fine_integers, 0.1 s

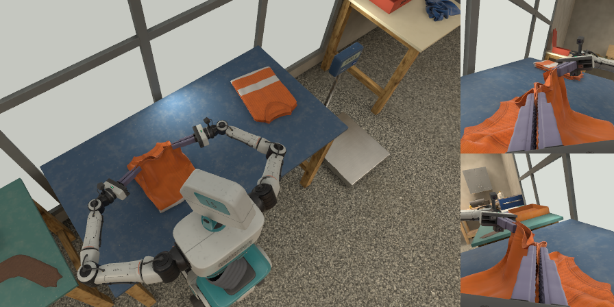R 564 -103 152, 27 96 -12, 89 -29 -35, 5. L 559 107 148, 29 -95 -11, -88 -31 36, 4. Base. Camera -302 250 1684, 38 -31 -87, -60 -80 3
56364,-10278,15181,-16190,-8155,-10893,544,55860,10655,14774,16300,-7955,11055,407,0,0,0

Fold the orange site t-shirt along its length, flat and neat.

57074,-9955,14609,-16890,-7279,-10658,670,56583,10426,14166,17034,-7085,10796,0,-9,-1,0
